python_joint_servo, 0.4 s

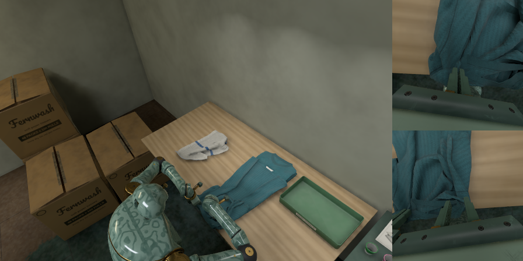R joints 83 25 -79 120 104 -123 -57, 444 -55 108, 27 4 -96, 15 -99 0, 30. L joints 77 41 -88 132 87 -110 -62, 407 129 46, 30 -3 -95, -14 -99 -1, 4. Torso joints 266. Base. Camera 83 -649 1428, 34 66 -67, 81 -57 -14
right.servo_j([1.449, 0.438, -1.373, 2.094, 1.818, -2.140, -0.988])
right.gripper.move(0.030)
left.servo_j([1.352, 0.714, -1.529, 2.310, 1.512, -1.920, -1.085])
left.gripper.move(0.004)
torso.move(0.266)
base.move(0.000, 0.000, 0.000)

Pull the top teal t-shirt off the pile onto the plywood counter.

right.servo_j([1.419, 0.215, -1.274, 1.606, 1.745, -2.092, -1.306])
left.servo_j([1.365, 0.714, -1.522, 2.309, 1.548, -1.920, -1.086])
torso.move(0.267)
